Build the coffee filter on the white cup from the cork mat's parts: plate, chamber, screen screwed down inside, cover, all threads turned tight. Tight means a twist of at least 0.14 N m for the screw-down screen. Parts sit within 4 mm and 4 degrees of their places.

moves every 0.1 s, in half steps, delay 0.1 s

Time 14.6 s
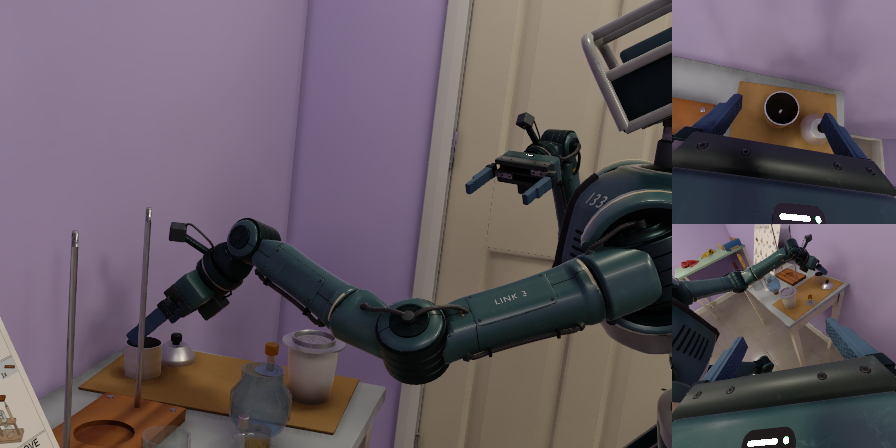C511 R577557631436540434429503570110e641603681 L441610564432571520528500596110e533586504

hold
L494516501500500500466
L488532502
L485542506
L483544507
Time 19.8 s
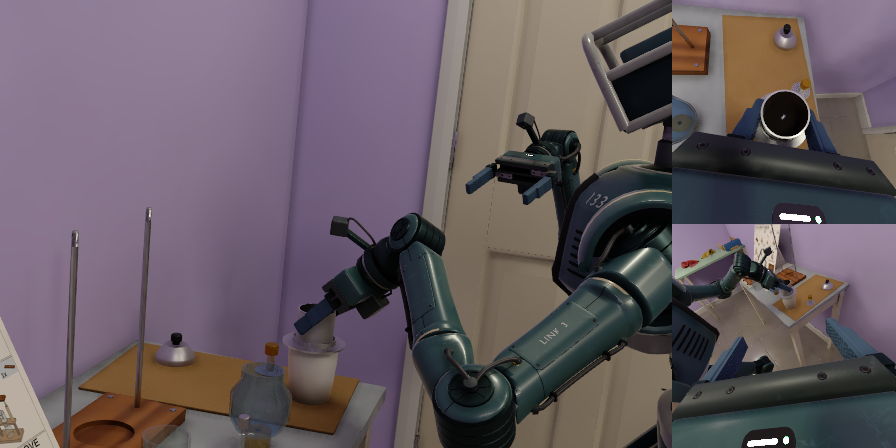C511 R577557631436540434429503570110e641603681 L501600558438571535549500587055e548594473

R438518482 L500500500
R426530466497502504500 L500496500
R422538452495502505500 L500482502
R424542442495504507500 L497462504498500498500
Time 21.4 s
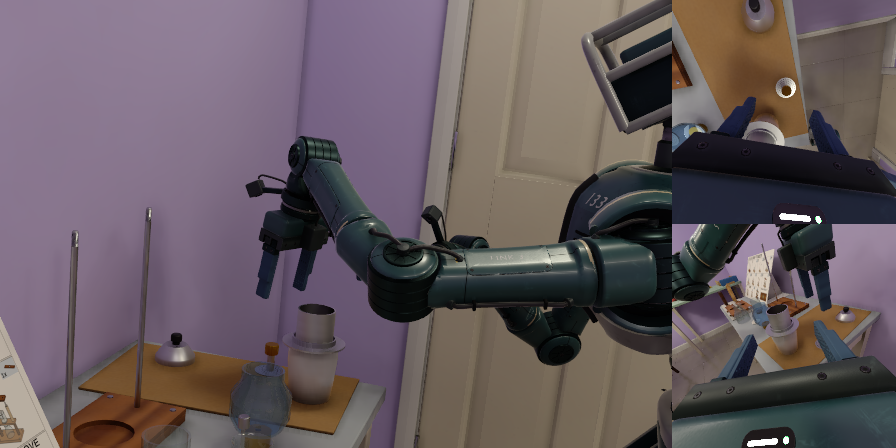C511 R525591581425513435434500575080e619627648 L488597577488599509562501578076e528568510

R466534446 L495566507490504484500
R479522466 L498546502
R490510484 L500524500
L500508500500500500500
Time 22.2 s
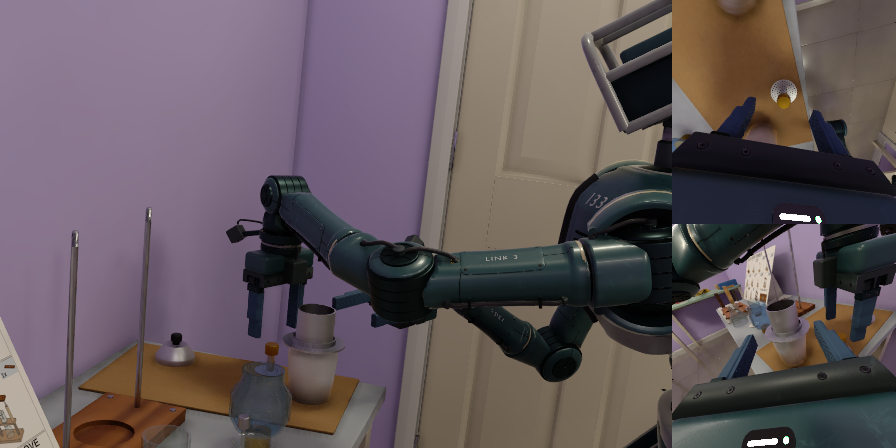C511 R517599569424509435435500576080e616630637 L487612579500600501565499576076e529571518

L498532500
L500536500
L500532500
L500520500
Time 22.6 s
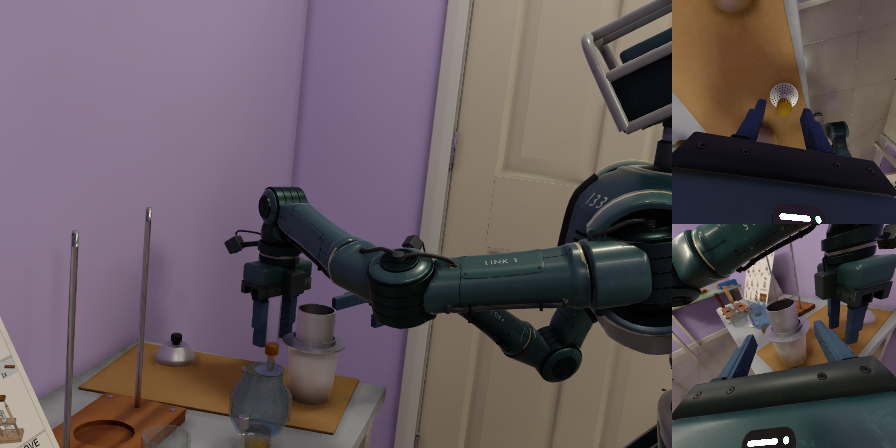C511 R517599569424509435435500576080e616630637 L487617579500600501565499576044e529574518

hold
hold
hold
L500500500500500500477
hold
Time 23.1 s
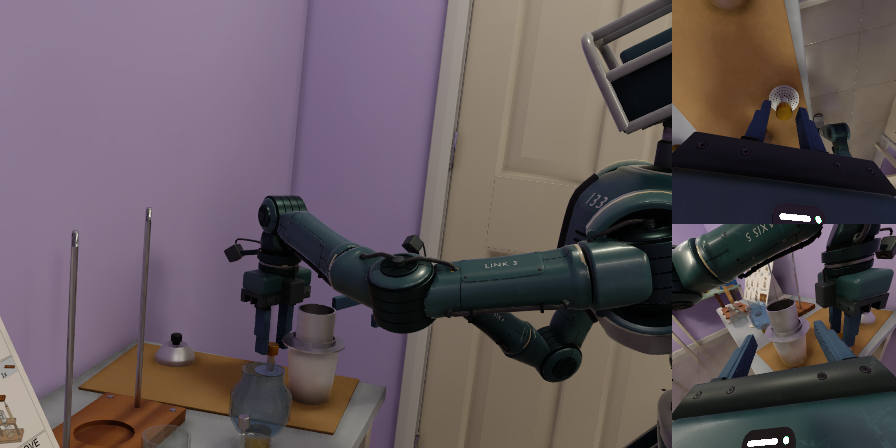C511 R517599569424509435435500576080e616630637 L487620579500600501565499576036e530575518

hold
hold
hold
hold
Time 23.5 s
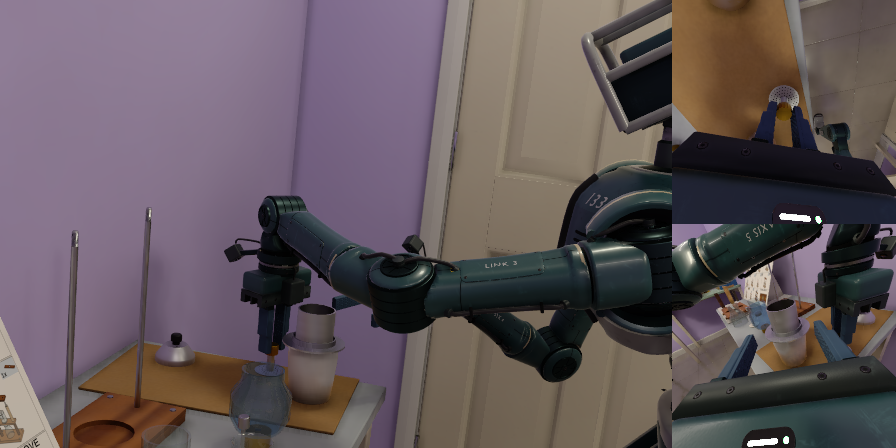C511 R517599569424509435435500576080e616630637 L487620579500600501565499576021e530575518

R493500493 L500488500
R479502481 L500470500500500500490
R464504468 L502448498500492500500
R452504458 L503426496500480500500
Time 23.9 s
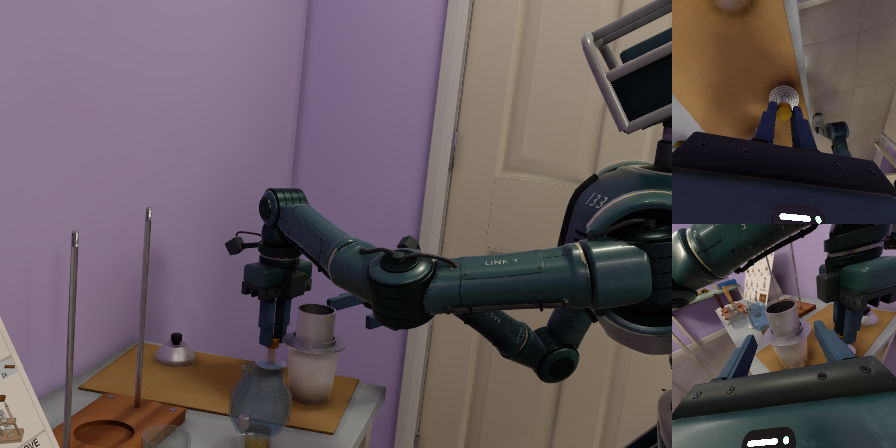C511 R514599566424510435435500576080e614629635 L487615579500600501565499576021e529573518

R448504454 L505418493500472500500e491452493
R454504458 L507422491500466500500e492446485
R462504468 L508430487500464500500e493444483
R471504475 L511436483498464500500e495442477
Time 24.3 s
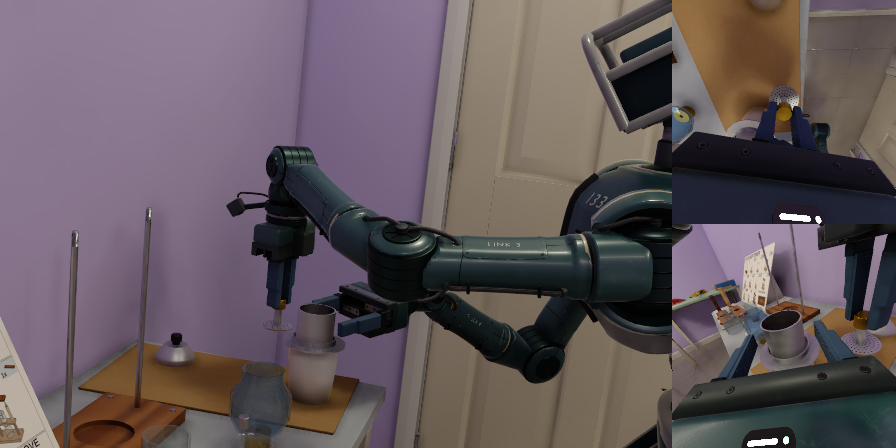C511 R503600557424509435435500576080e605627627 L488598578499600501546499589021e528564516

R480502483 L513438482500464500500e498440473
L516444476500464500500e501448466
R498500500 L523448469500464498500e502448460
L530454460500464498500e506448448
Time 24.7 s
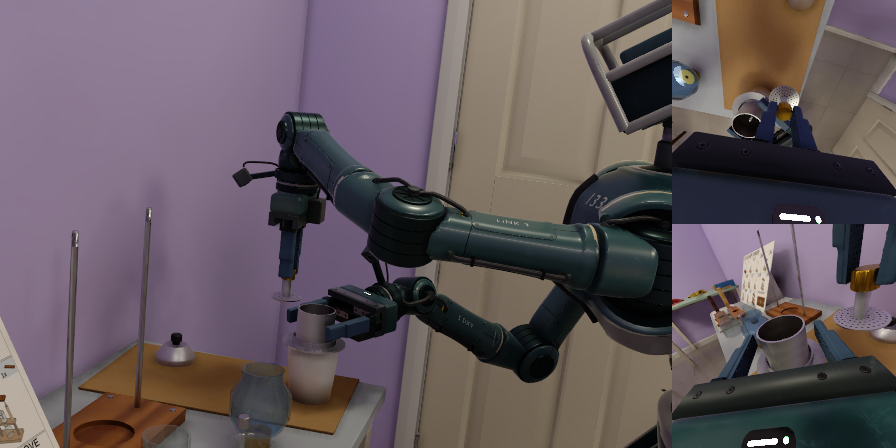C511 R500601554424509435435500576080e601626623 L492586573499600501520499598021e527552510

L536466451500466500500e510454437
R500502500502500500500 L541484442500468500500e514474425
L539496445500474498500e512494433
L531506458500486498500
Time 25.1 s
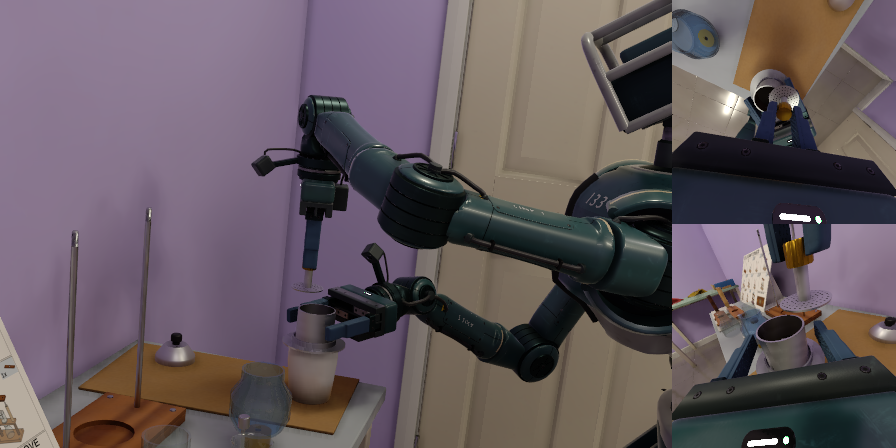C511 R500601554424510435435499576080e601626623 L500580562499600501495499600021e529542496

L518508474
hold
hold
L500500500498500500500
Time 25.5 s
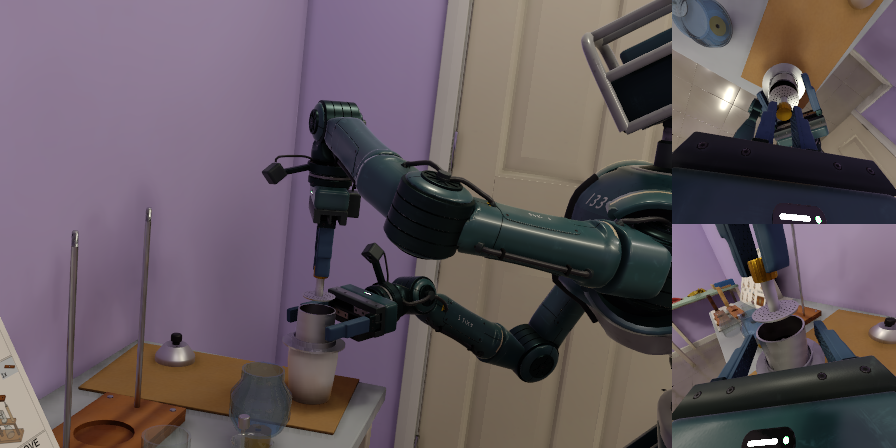C511 R500601554424510435435499576080e601626623 L503581557500600501491499600021e531544489

L500500500
hold
L500506500
L500516500
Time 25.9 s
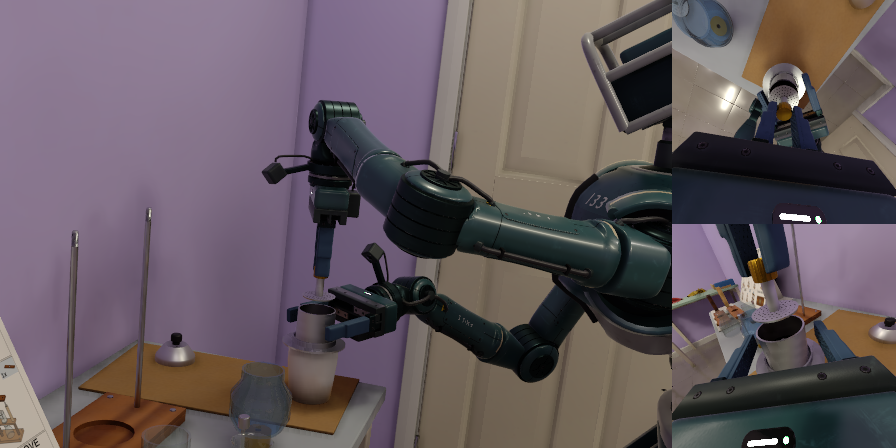C511 R500601554424510435435499576080e601626623 L503581557500600501491499600021e531543489

L500522500
L500522500
L500518500
L500516500
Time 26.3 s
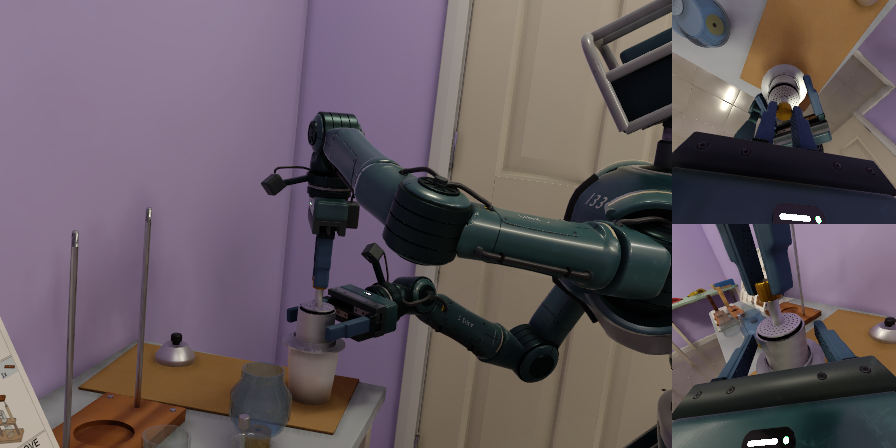C511 R500601554424510435435499576080e601626623 L503585557500600500491500600021e530545489

L500512500
hold
hold
hold
R500500500500500500469 L500512500
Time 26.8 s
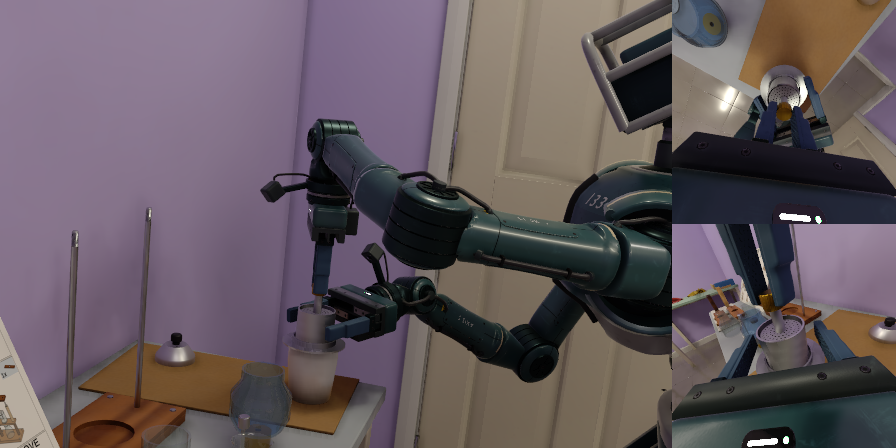C511 R500601554424510435435499576080e601626623 L503587557500600501491499600021e530547488

L500524500
L500528500
L500524500500508500500
L500514500500542500500
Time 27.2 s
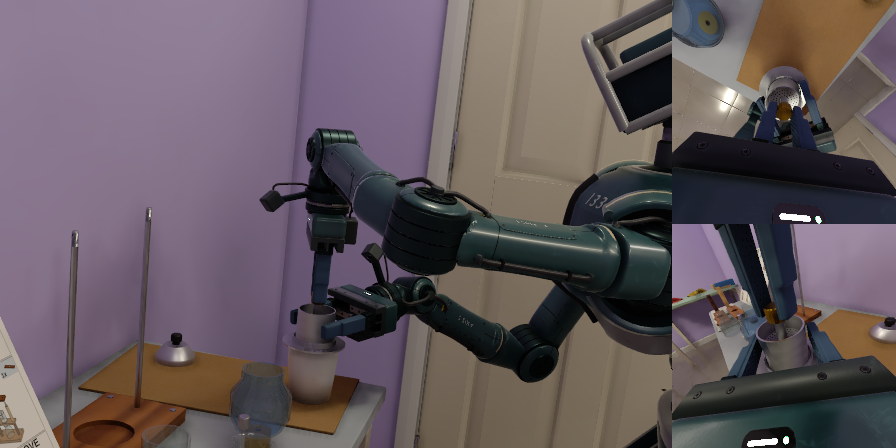C511 R500601554424510435435499576058e601626623 L503591557500600501491499600021e530548488

L500506500500580500500
L500502500500598500500
R500500500498500500494 L500502500500604500500
L500502500500602500500
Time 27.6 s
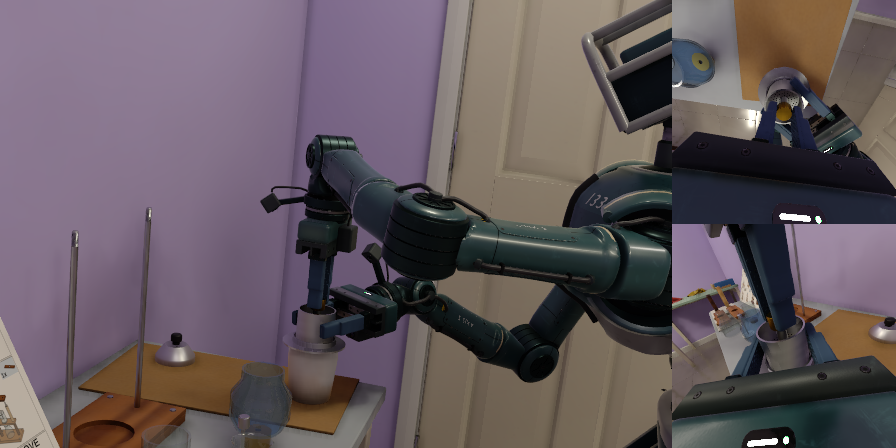C511 R500601554424510435435499576055e601626623 L503593557500600500541500591021e530550488

L500502500500604500500
L500502500500602498500
L500502500500602498500
L500502500502602500500
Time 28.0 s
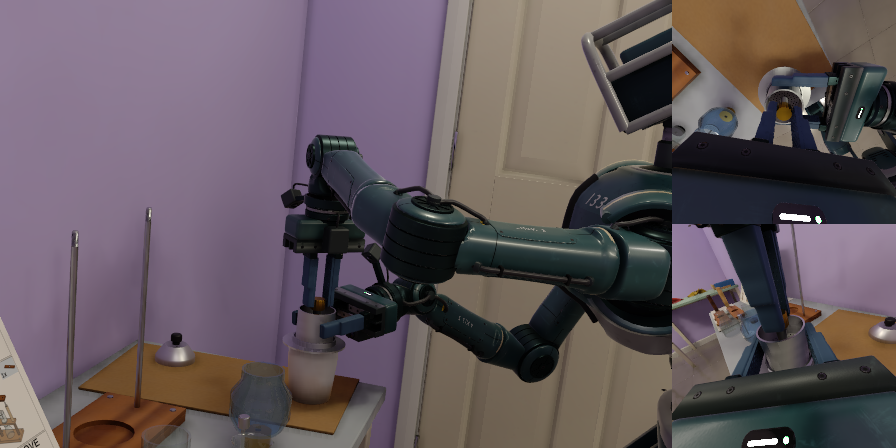C511 R500601554424510435435499576055e601626623 L503593557500600500593500537021e530551488

L500502500502602500500e500498498
L500502500500602498500
L500504500500602498500
L500504498500602500500
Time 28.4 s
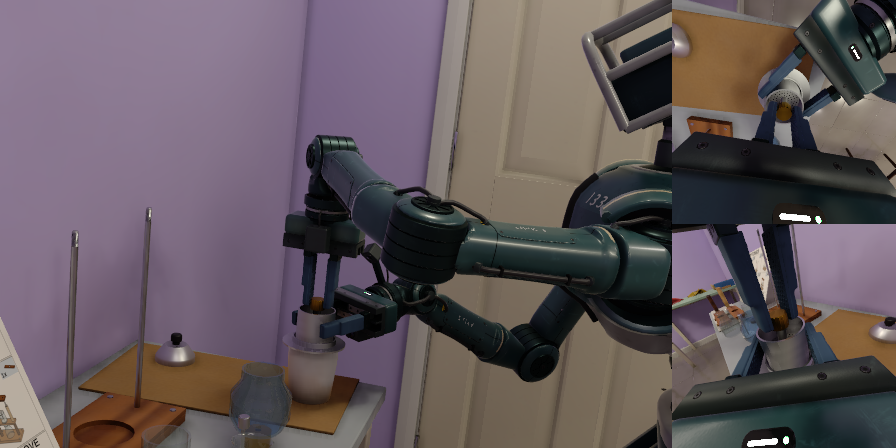C511 R500601554424510435435499576055e601626623 L503593557500600501592501462021e530551488

L500504498500602500500
L500504500500602500500
R500500500500500500500 L500504500500604500500
L500504500500602500500
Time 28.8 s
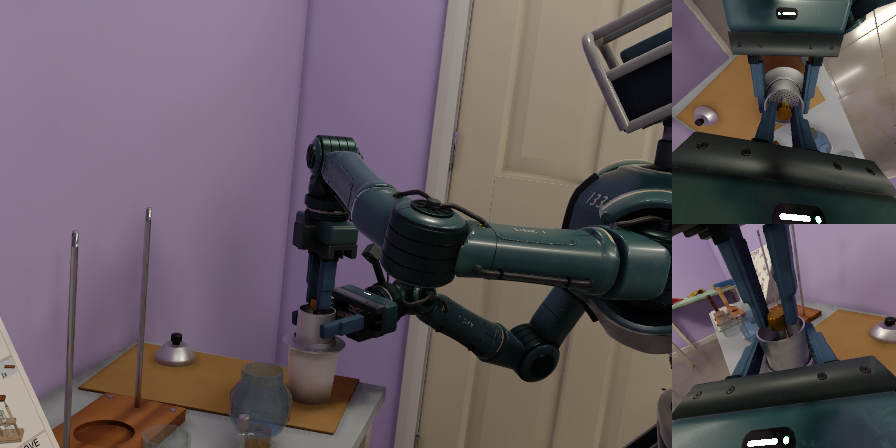C511 R500601554424510435435499576055e601626623 L503593557499600501540501408021e530552488

L500504500500602500500
L500504500500602500500
L500504500500602500500
L500504500500604500500
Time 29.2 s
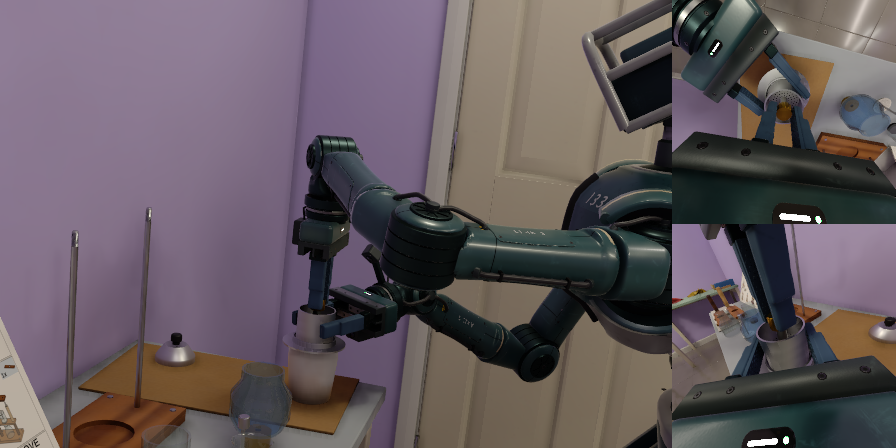C511 R500601554424510435435499576055e601626623 L503593557499600501465501406021e530553488

L500504500500596500500
L500504500500560500500
hold
hold
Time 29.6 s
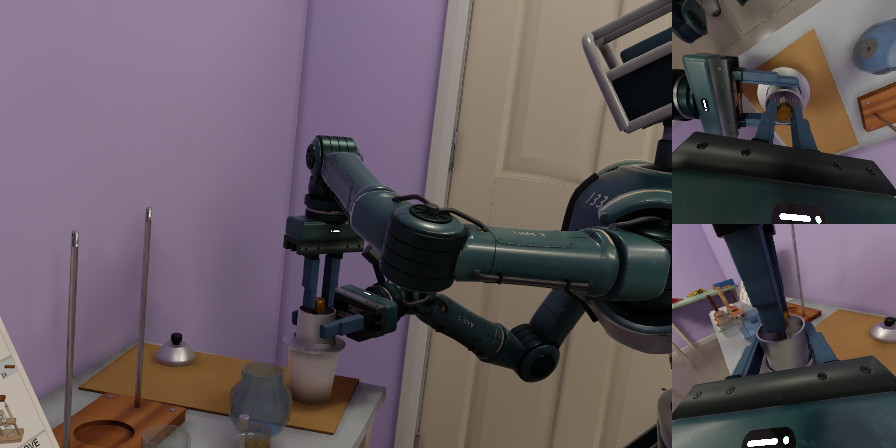C511 R500601554424510435435499576055e601626623 L503593557500600501416500446021e530553488

hold
L500502500500498500510
L500500500500488500508
L500500500500450500500e500488502
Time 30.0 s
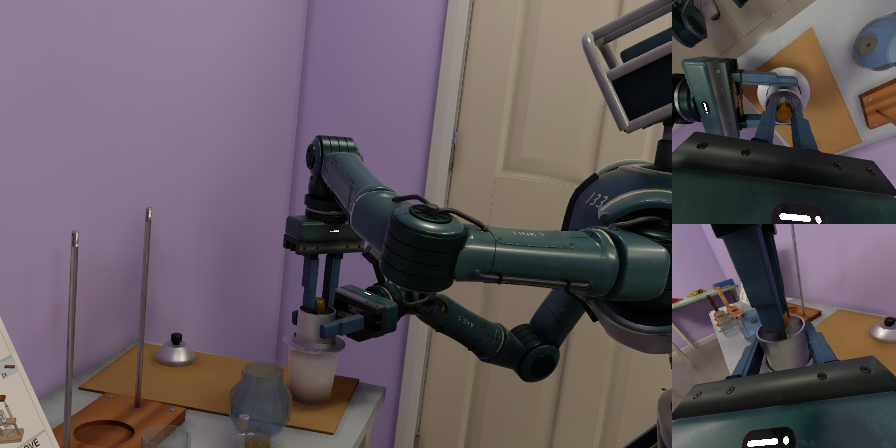C511 R500601554424510435435499576055e601626623 L503593557500600501415500447026e530553488

L500498500500412500500
L500498500500396500500
L500500500500392500500
L500500500500392500500
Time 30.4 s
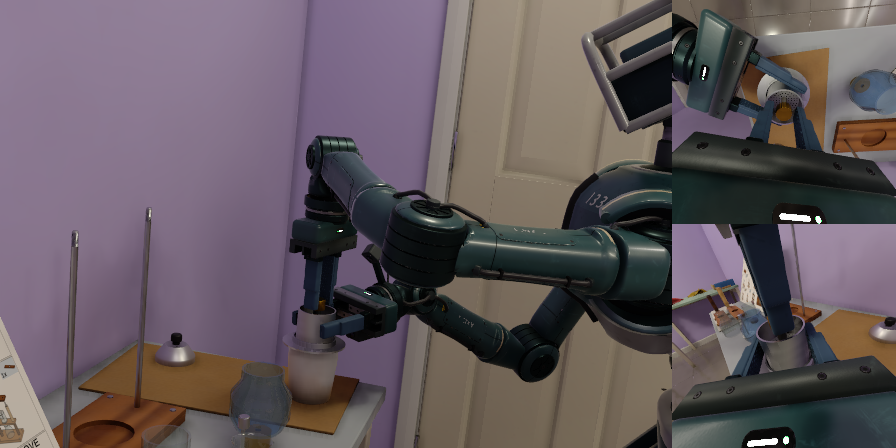C511 R500601554424510435435499576055e601626623 L503593557500600501456501410029e530552488

L500500500500392500500
L500500500500392500500
L500500500500390500500
L500500500500390500500
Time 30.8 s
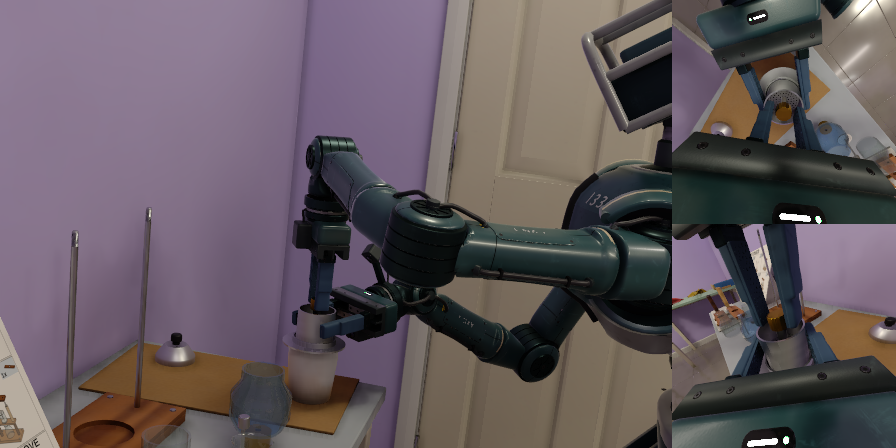C511 R500601554424510435435499576055e601626623 L503593557500600501534501406029e530552488

L500500500500392500500
L500500500500392500500
L500500500500392500500
L500500500500392500500e500490502
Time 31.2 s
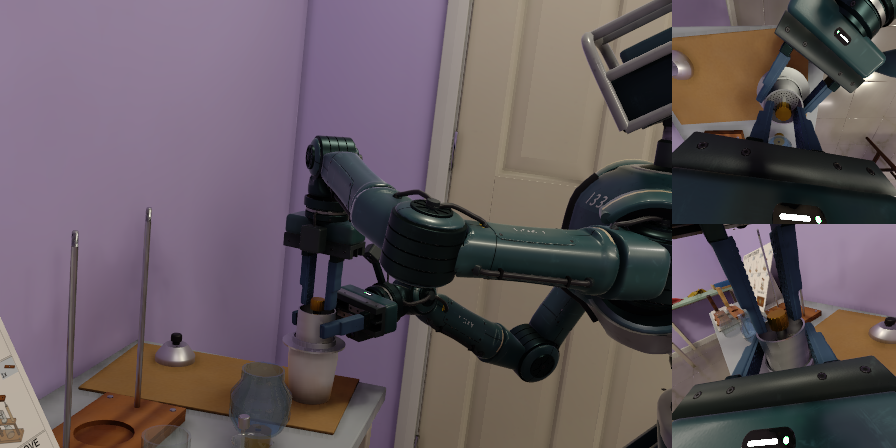C511 R500601554424510435435499576055e601626623 L503593557500600501592500461029e530552488

L500500500500392500500
L500498500500392500500
L500500500500392500500
L500500500498390500500
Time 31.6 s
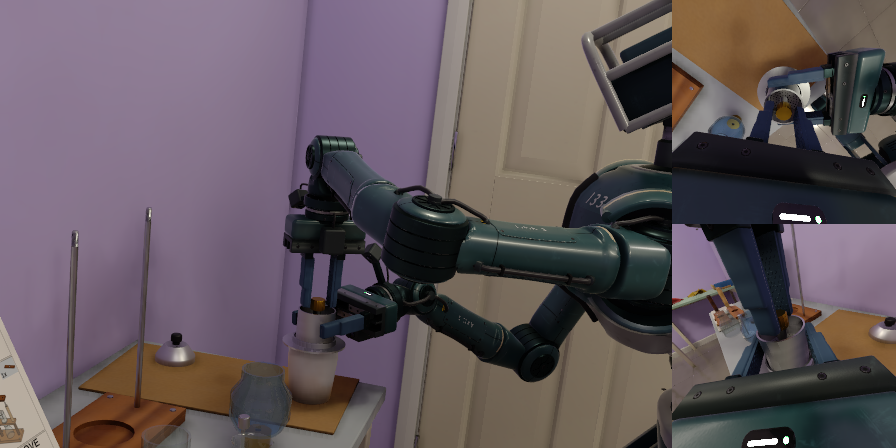C511 R500601554424510435435499576055e601626623 L503593557500600501592499540029e530550487

L500500500498390500500
L500500500500392500500
L500500500500394502500
L500500500500392500500
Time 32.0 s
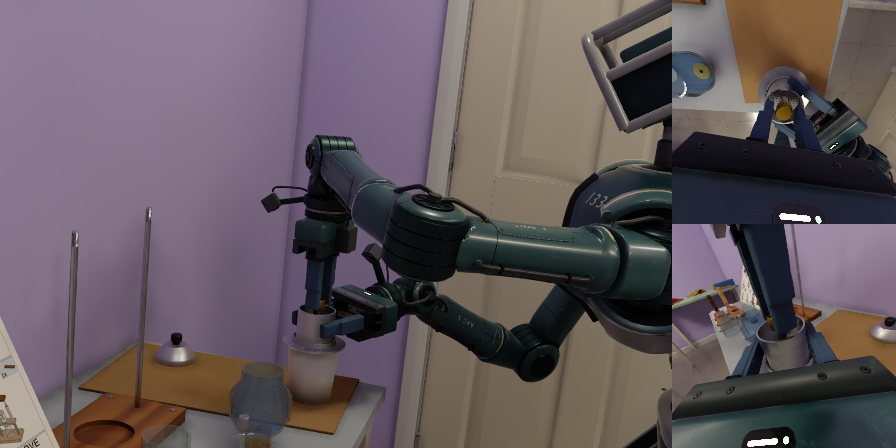C511 R500601554424510435435499576055e601626623 L503593557500600501533499595029e530550488

L500500500500390500500e500492502
L500500500500392500500
L500500500500392500500
L500500500500390500500
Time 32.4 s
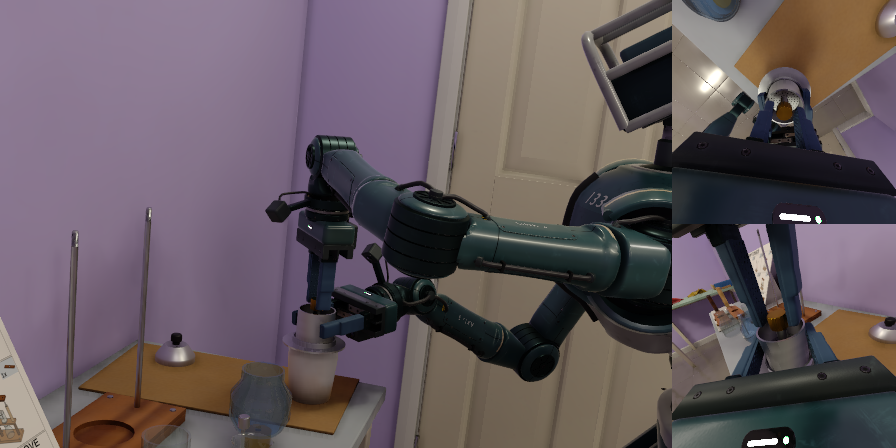C511 R500601554424510435435499576055e601626623 L503593557500600501454499589029e530549487

L498500500500392500500
L500500500500392500500
L500500500500398500500e502488498
L500500500500436500500
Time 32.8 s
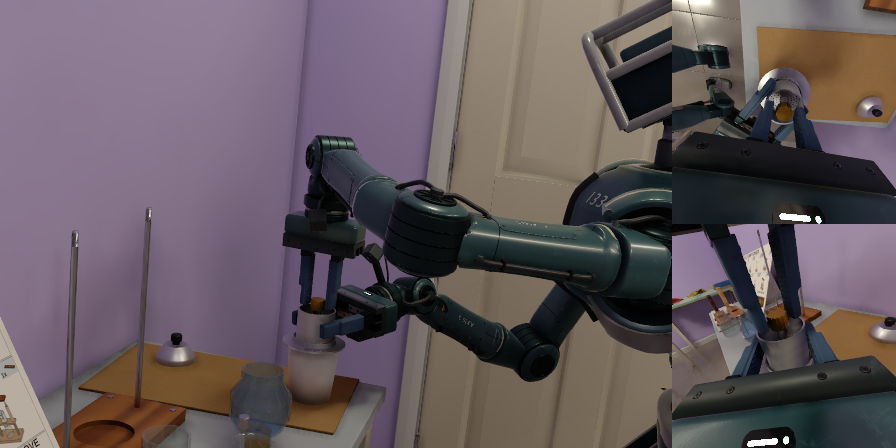C511 R500601554424510435435499576055e601626623 L503593557500600501404500527029e530549487

hold
hold
hold
L500500500500502500486
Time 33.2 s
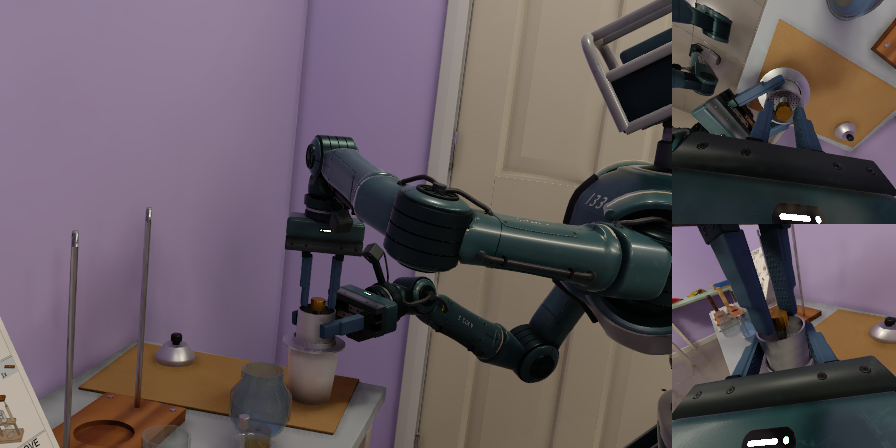C511 R500601554424510435435499576055e601626623 L503593557500600501400500499029e531547487

L500500500500512500500
L500500500500548500500
L500500500500588500500
L500502500500604500500
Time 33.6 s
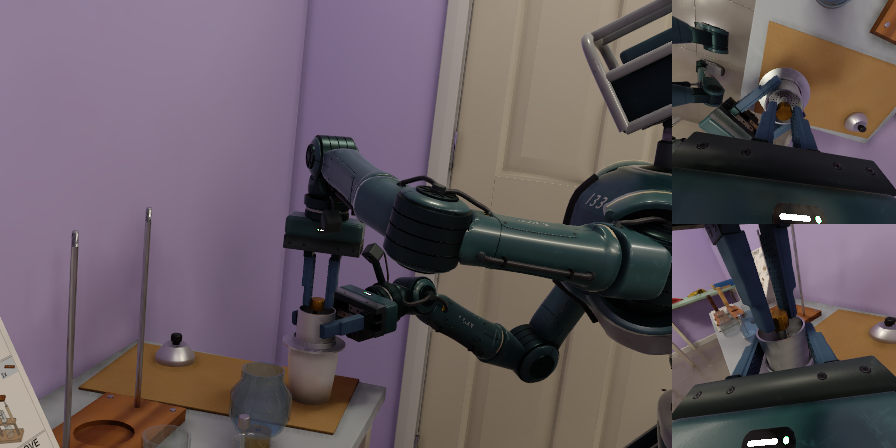C511 R500601554424510435435499576055e601626623 L503593557500600501403500524021e531547487

L500502500500606500493
L500502500500610500504
L500502500500610500500
L500502500500610500500
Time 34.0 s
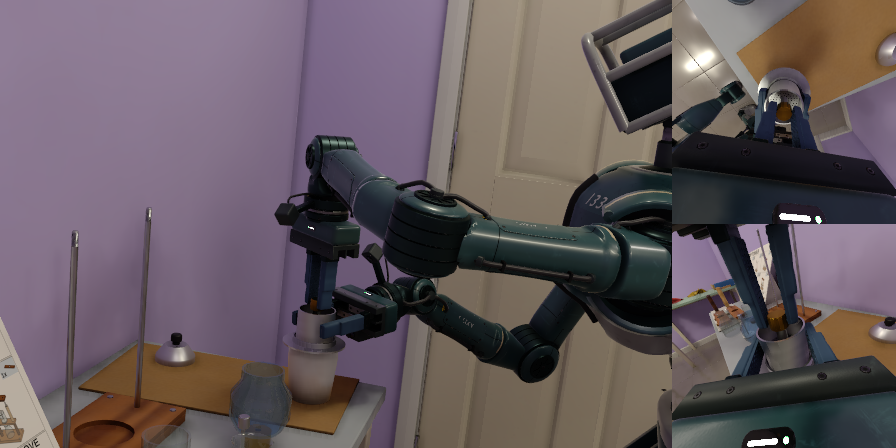C511 R500601554424510435435499576055e601626623 L503593557500600501451499587021e530549487

L500502500500608500500
L500502500500608500500
L500502500500608500500
L500502500500610500500
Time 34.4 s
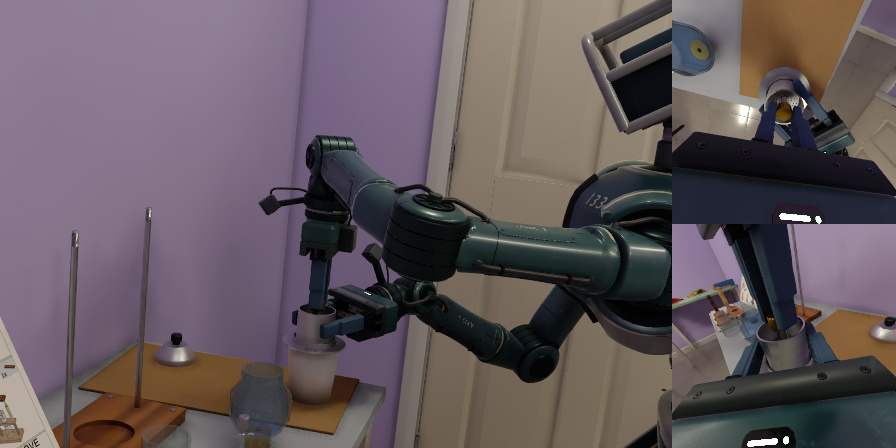C511 R500601554424510435435499576055e601626623 L503593557500600501530499596021e530550488

L500502500500610500500e500498500
L500502500500608500500
L500502500500608500500
L500502500500608500500
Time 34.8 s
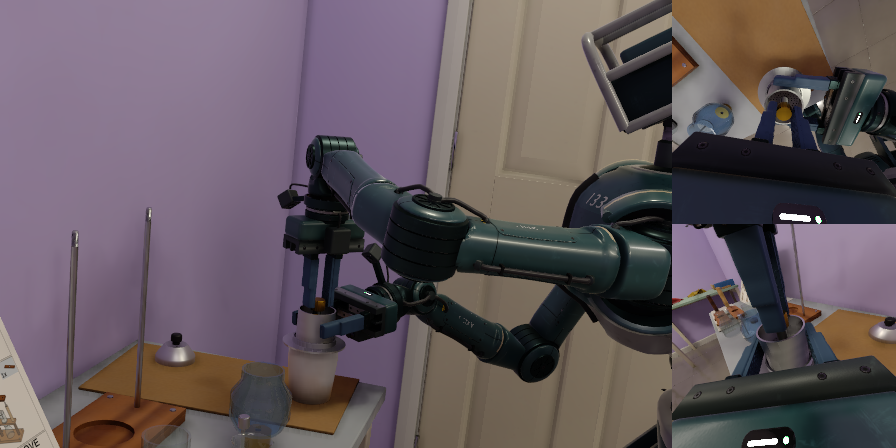C511 R500601554424510435435499576055e601626623 L503593557500600501590500544021e530550488

L500502500500608500500
L500502500500610500500
L500502500500608500500
L500502500500610498500
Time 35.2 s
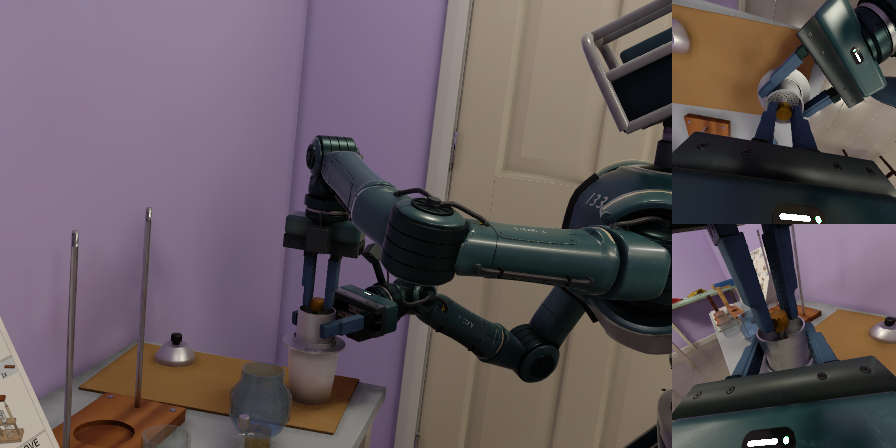C511 R500601554424510435435499576055e601626623 L503593557499600501593501464021e530551488

L500502500500608498500
L500502500500608500500
L500502500500608500500
L500502500500610500500e500496500
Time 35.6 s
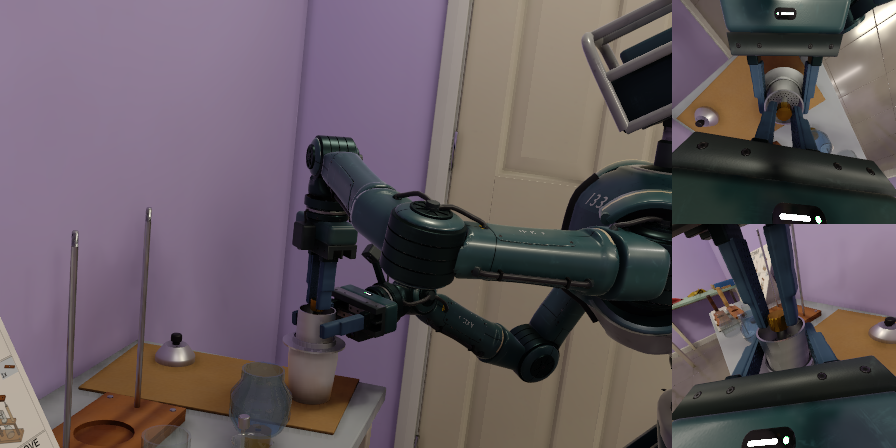C511 R500601554424510435435499576055e601626623 L503593557500600501537501407021e530552488

L500502500500608500500
L500502500500608500500
L500502500500608500500
L500502500500608500500
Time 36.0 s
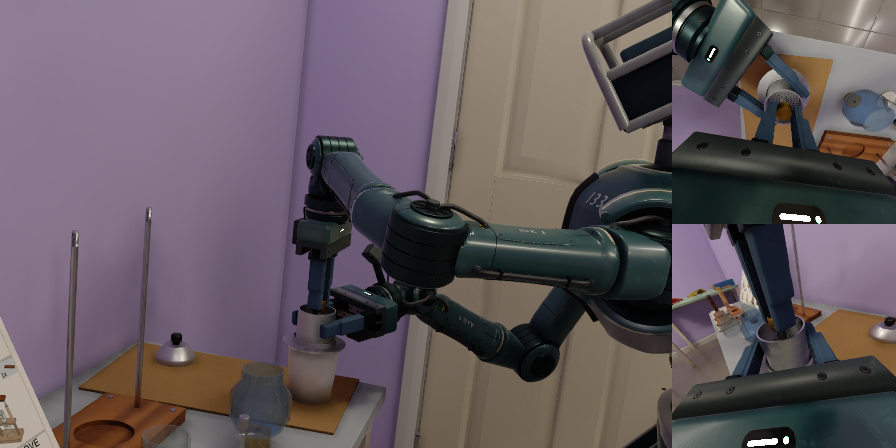C511 R500601554424510435435499576055e601626623 L503593557500600501458501409021e530552488

L500502500500602500500
L500502500500564500500
L500502500500524500500
hold
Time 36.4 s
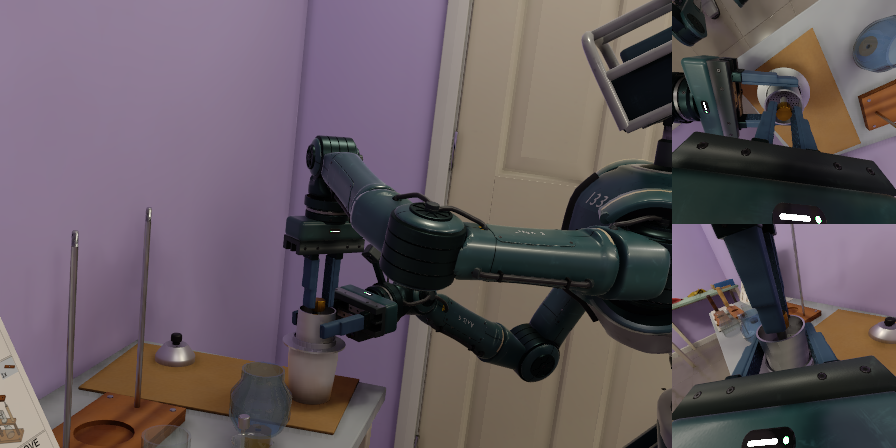C511 R500601554424510435435499576055e601626623 L503593557500600501415500448021e530553488

hold
L500502500500496500510
L500502500500488500508
L500500500500452500500
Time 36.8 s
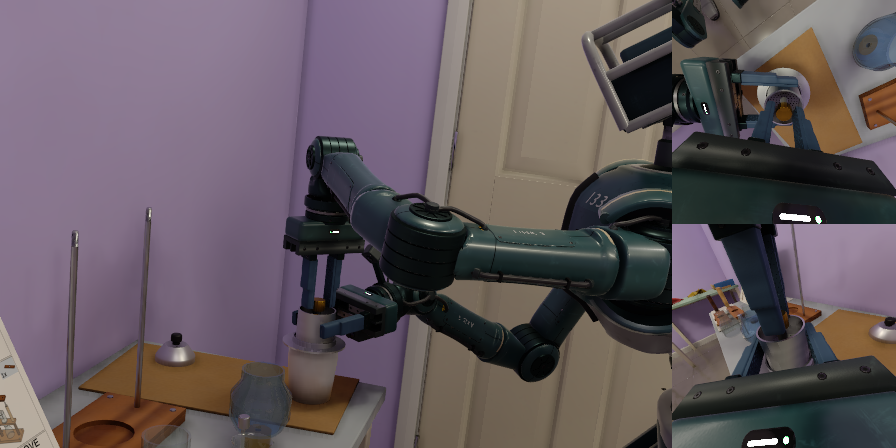C511 R500601554424510435435499576055e601626623 L503593557500600501415500447030e530553488

L500500500500412500500
L500500500500394500500
L500500500500392500500
L500498500500392500500e500492502
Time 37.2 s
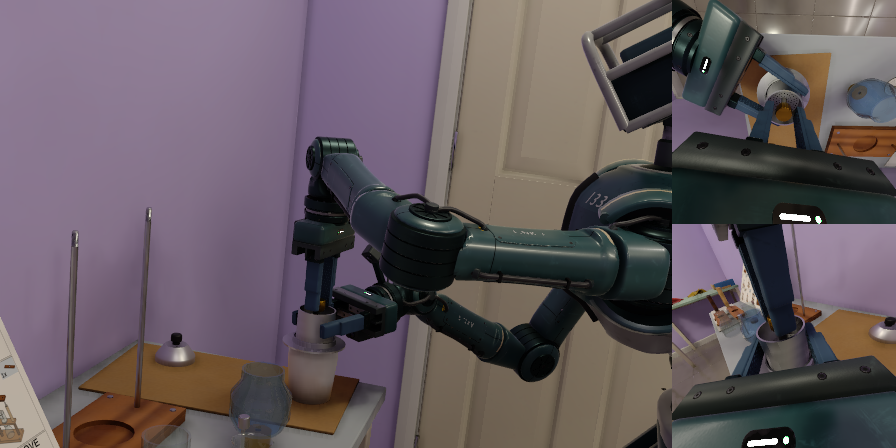C511 R500601554424510435435499576055e601626623 L503593557500600501464500407029e530553488

L500498500500392500500
L500500500500392500500
L500500500500392500500
L500500500500392500500
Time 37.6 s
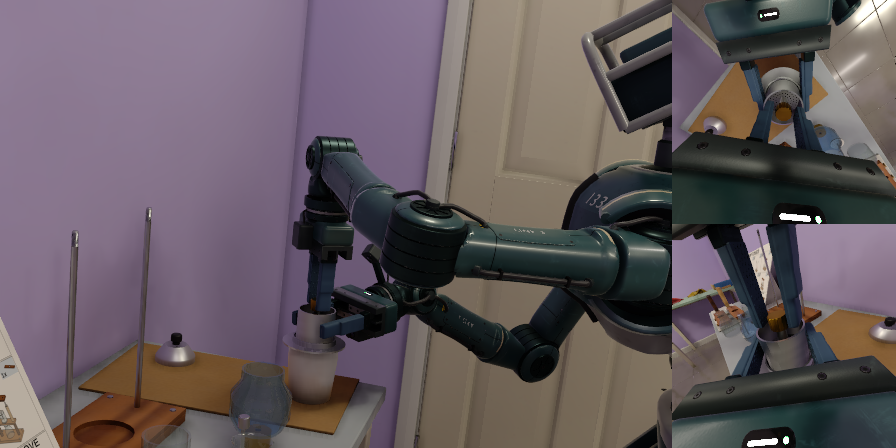C511 R500601554424510435435499576055e601626623 L503593557500600501544500410029e530552488

L500500500500392500500
L498500500500392502500
L498500500500390502500e500494500
L500500500500390500500
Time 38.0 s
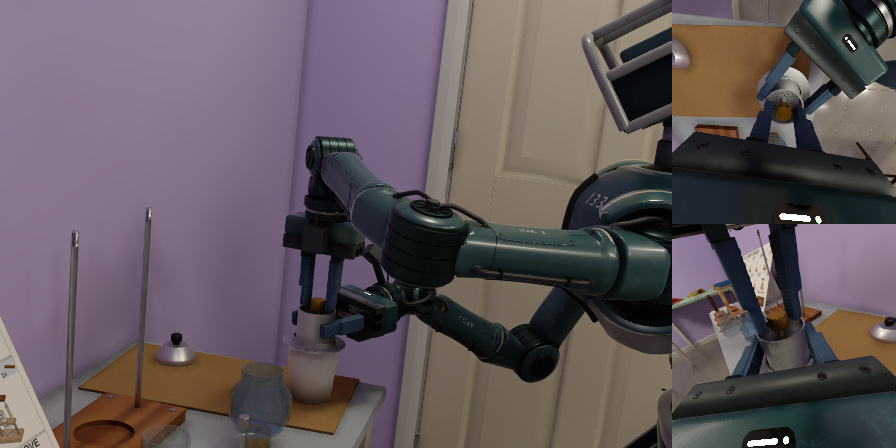C511 R500601554424510435435499576055e601626623 L503593557500600500595500470029e530552488

L500500500500392500500
L500500500500392500500
L500500500500390500500
L500500500500390500500e503488496
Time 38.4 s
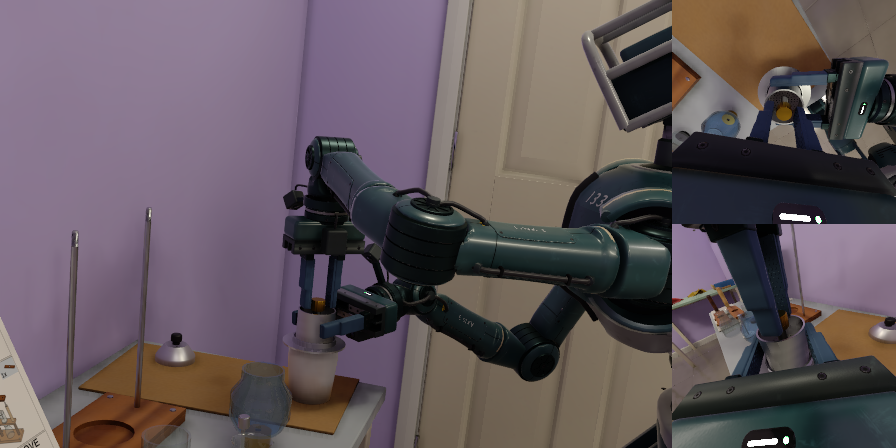C511 R500601554424510435435499576055e601625623 L503593557500600501587500550029e530551488

L500500500500392500500
L500500500500394500500
L500500500500392500500
L500500500500390500500
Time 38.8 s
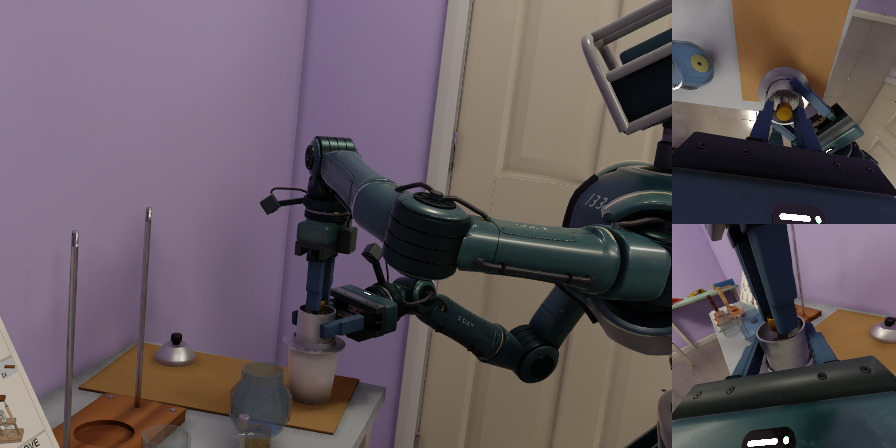C511 R500601554424510435435499576055e601626623 L503593557500600501524499597029e530549487

L500500500500390500500
L500500500498392500500
L500500500498392500500
L500500502500392500500
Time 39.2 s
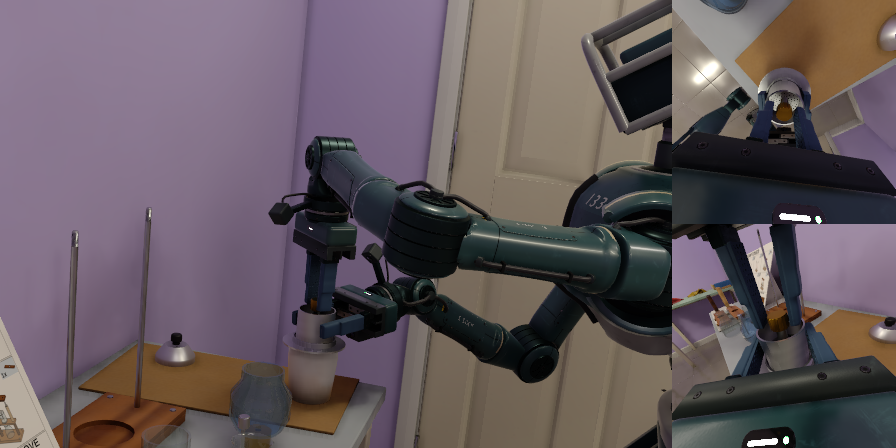C511 R500601554424510435435499576055e601626623 L503593557500600501445500583029e530549487

L500500500500392500500
L500500500500392500500
L500500500500398500500
L500500500500436500500
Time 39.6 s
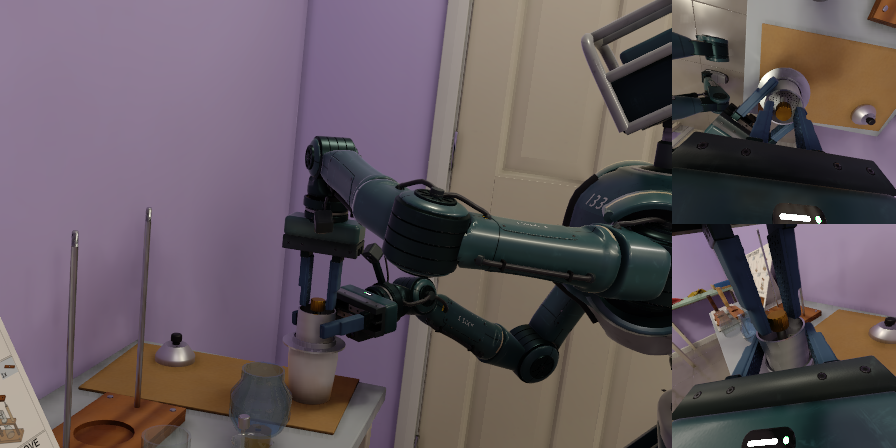C511 R500601554424510435435499576055e601626623 L503593557500600501402500518029e530549487

hold
L500500500500496500500
hold
hold
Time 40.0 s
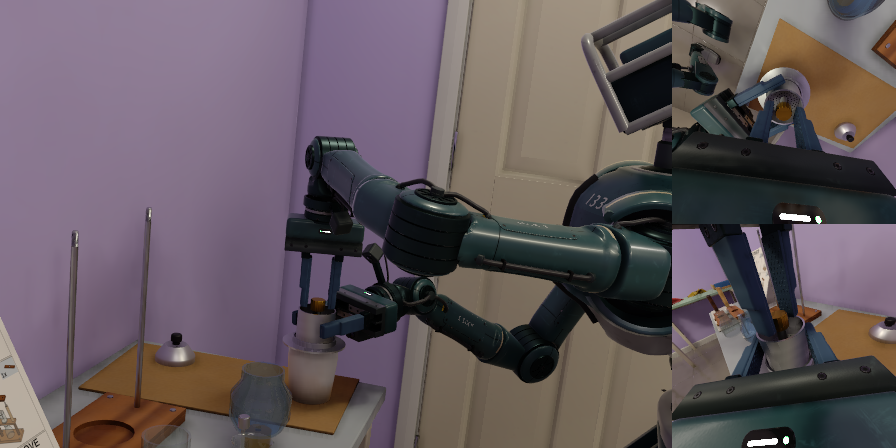C511 R500601554424510435435499576055e601626623 L503593557500600501400500498029e530548487

L500500500500504500486
L500500500500512500500
L500500500500548500500
L500500500500588500500
L500500500500606500500e500498500
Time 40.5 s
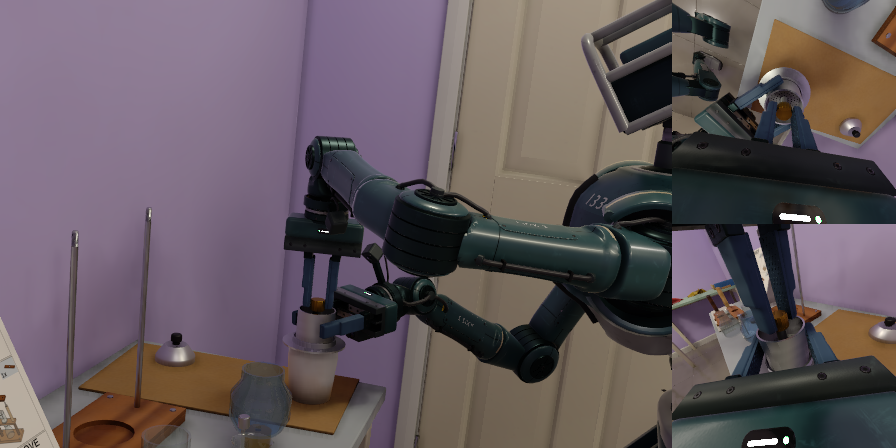C511 R500601554424510435435499576055e601626623 L503593557500600501401500514021e530549487

L500500500500608500493
L500500500500610500504
L500502500500610500500
L500500500500608500500
